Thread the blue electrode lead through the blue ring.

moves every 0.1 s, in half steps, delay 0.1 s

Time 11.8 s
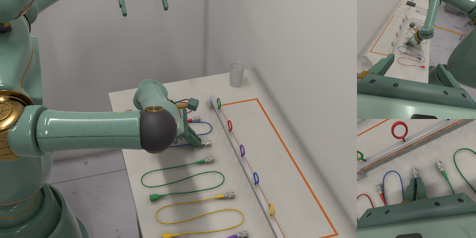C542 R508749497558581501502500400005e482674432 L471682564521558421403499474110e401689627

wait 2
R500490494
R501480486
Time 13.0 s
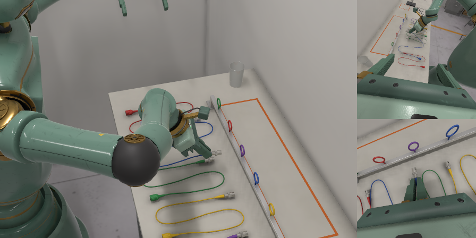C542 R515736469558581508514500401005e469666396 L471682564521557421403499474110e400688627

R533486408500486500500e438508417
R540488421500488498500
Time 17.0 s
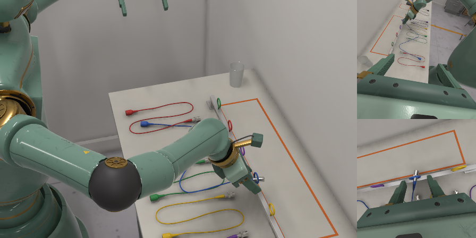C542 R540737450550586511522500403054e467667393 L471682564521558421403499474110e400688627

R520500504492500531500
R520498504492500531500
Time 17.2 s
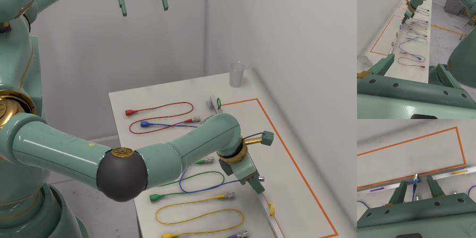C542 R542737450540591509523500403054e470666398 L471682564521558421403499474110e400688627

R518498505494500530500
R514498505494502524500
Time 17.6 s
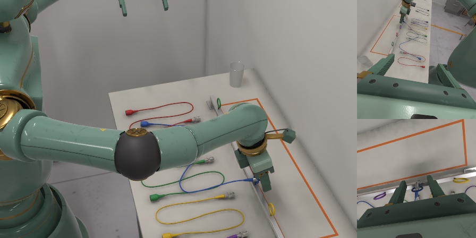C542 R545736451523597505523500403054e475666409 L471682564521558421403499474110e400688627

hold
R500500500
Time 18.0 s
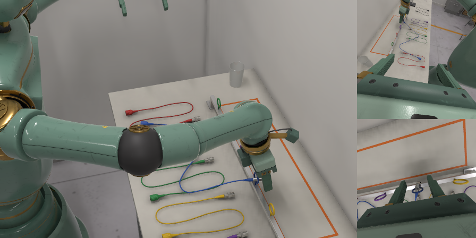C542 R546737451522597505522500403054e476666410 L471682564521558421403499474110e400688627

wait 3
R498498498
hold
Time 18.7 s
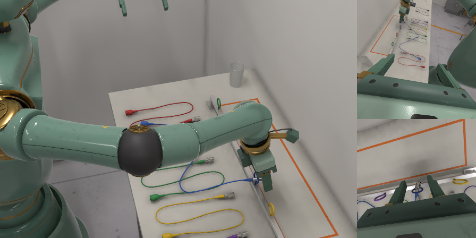C542 R545736451522597505522500403054e476666409 L471682564521558421403499474110e400688627

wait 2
R500498498500506500494
R500500498500512500482
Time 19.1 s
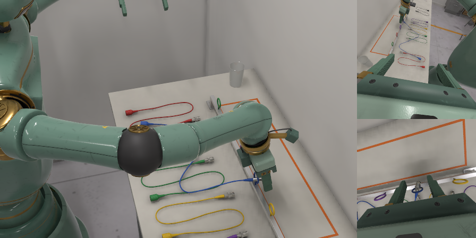C542 R545736451522597505522500402050e476666409 L471682564521558421403499474110e400688627

R502500496500518500500
R502500496500522500494
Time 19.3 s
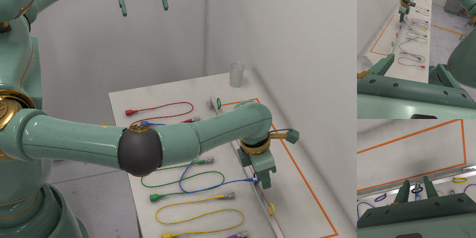C542 R546736451522597504517500401036e476666410 L471682564521558421403499474110e400688627

R502500496500520500500
R500500498500516500500
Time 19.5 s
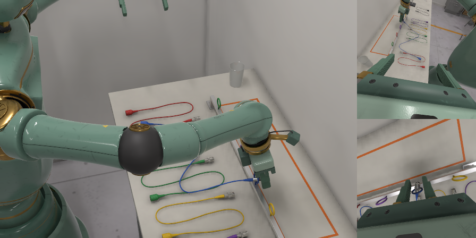C542 R546737450523597502508500400030e476666410 L471682564521558421403499474110e400688627

hold
hold
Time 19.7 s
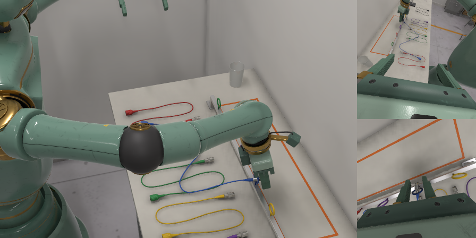C542 R546737450523597501503500400030e476666411 L471682564521558421403499474110e400688627

hold
R498498498500500500477
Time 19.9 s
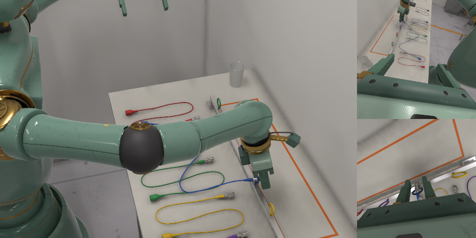C542 R546737450523597501503500400030e476666411 L471682564521558421403499474110e400688627

hold
R500500500
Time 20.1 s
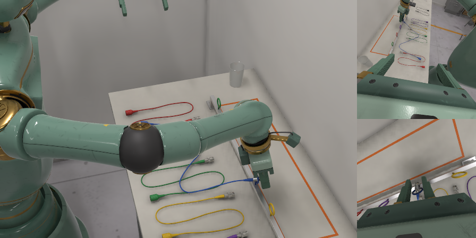C542 R546736450523597501503500400012e476666411 L471682564521558421403499474110e400688627

hold
hold
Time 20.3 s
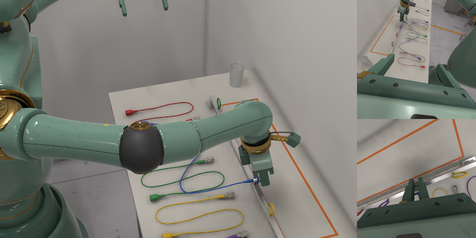C542 R546737450523597501503500400011e476666411 L471682564521558421403499474110e400688627

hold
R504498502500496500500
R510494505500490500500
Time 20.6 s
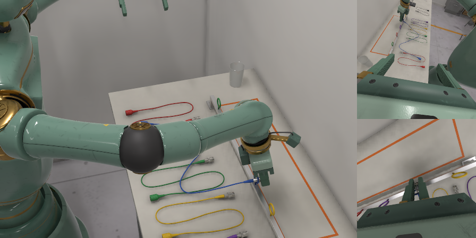C542 R547737450522597501504500400011e476666411 L471682564521558421403499474110e400688627

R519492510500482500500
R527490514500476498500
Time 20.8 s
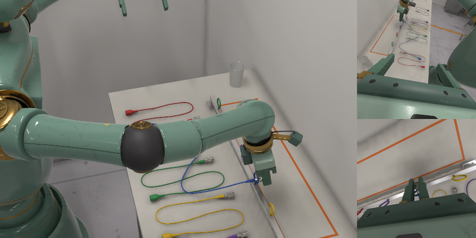C542 R548736451522598502510500401011e477666413 L471682564521558421403499474110e400688627

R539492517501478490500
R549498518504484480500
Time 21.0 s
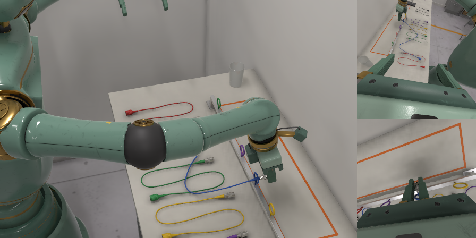C542 R552735453524597504519500402012e478667416 L471682564521558421403499474110e400688627

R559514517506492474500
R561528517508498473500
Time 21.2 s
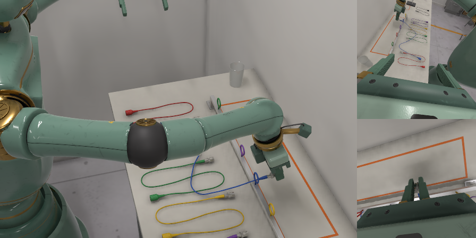C542 R558736455532594507522500403005e479670418 L471682564521558421403499474110e400688627

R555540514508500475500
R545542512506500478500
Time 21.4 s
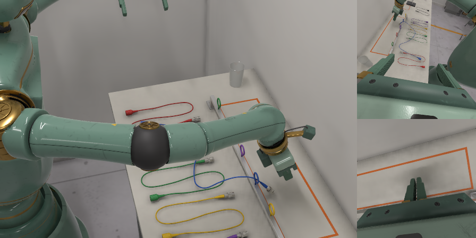C542 R565741456540591509522500403004e480675420 L471682564521558421403499474110e400688627

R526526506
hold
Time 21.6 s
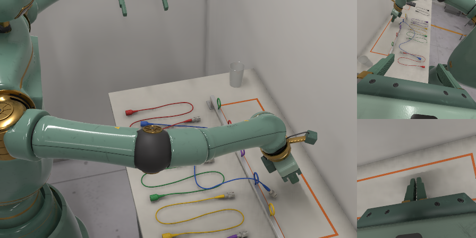C542 R568744457544589510523500403004e480678422 L471682564521558421403499474110e400688627

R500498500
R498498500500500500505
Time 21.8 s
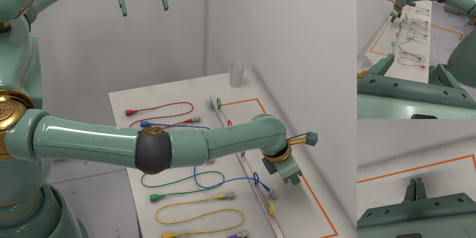C542 R568744457545589510522500403004e480678421 L471682564521558421403499474110e400688627

R496498496500502502500
R492498493500506506508
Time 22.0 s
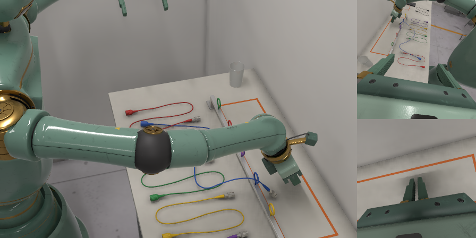C542 R568744457544589510522500402008e480678421 L471682564521558421403499474110e400688627

R485496489499514510500
R479496484499520516510
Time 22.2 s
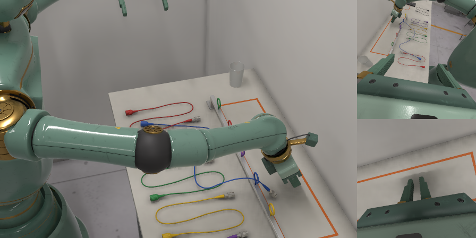C542 R566744456541591508518501402016e480677422 L471682564521558421403499474110e400688627

R474496478498524520500
R470496478498524520508
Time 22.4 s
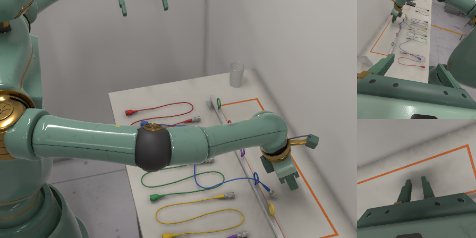C542 R564744453535593505509501400026e480676422 L471682564521558421403499474110e400688627

R472494478496524520500
R474496478496524520503
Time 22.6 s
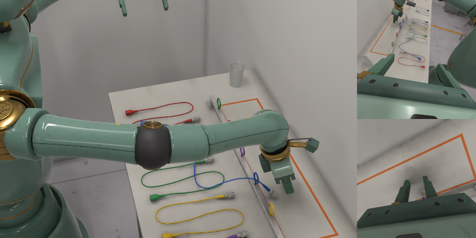C542 R561743451529596501500501400034e480675423 L471682564521558421403499474110e400688627

R479498484499518516500
R485498491499512510500
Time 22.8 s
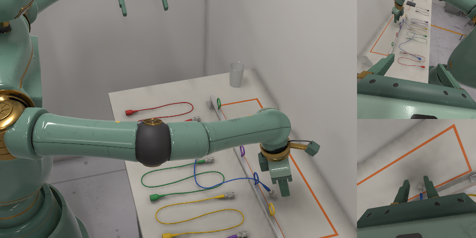C542 R558743449523597499493500400037e480675424 L471682564521558421403499474110e400688627

R490496495
R496498498500502502500
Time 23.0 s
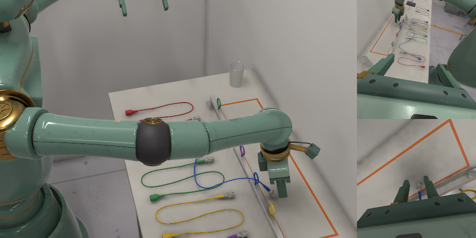C542 R557743449521598498490500400037e480674424 L471682564521558421403499474110e400688627

hold
hold
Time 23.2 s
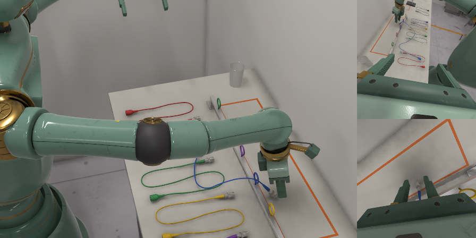C542 R557743449521598498490500401037e481674424 L471682564521558421403499474110e400688627

hold
R492502499500502502497
R484510501500506506500
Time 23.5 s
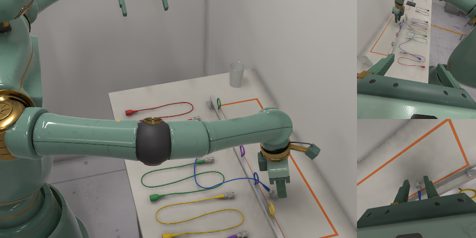C542 R557743449521598498490500401037e481674424 L471682564521558421403499474110e400688627

R478518500501508510496
R476522502501508510500
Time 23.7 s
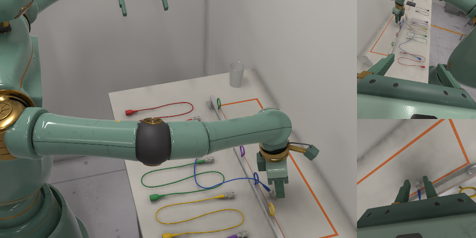C542 R555744449518598498487500401030e481675424 L471682564521558421403499474110e400688627

R482518501502506506500
R490512501
